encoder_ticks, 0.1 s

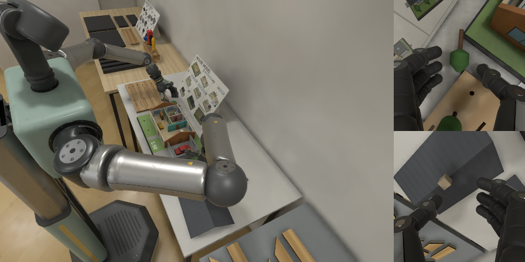R joints 106 50 -118 117 -71 2 113, 462 -261 161, 0 0 -100, 75 66 0, 49, tips 0 -34 145, 23 32 146, 0 33 147, -23 33 147. L joints 67 54 -91 64 -42 14 124, 657 392 31, 36 -35 -87, -88 -43 -19, 50, tips 0 35 145, 23 -33 147, 0 -33 147, -23 -33 146. Torso joints 814. Base. Camera 102 -643 995, 41 54 -73, 83 -55 7
3252,2620,704,3374,1239,2070,3330,49,0,-34,145,23,32,146,0,33,147,-23,33,147,2808,2664,1017,2773,1574,2206,3464,50,0,35,145,23,-33,147,0,-33,147,-23,-33,146,814,0,0,2048

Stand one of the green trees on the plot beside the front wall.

3252,2620,704,3374,1239,2071,3330,49,0,-34,145,23,32,146,0,33,147,-23,33,146,2802,2658,1018,2767,1583,2202,3462,44,0,32,145,23,-31,147,0,-31,147,-23,-32,146,814,0,0,2048
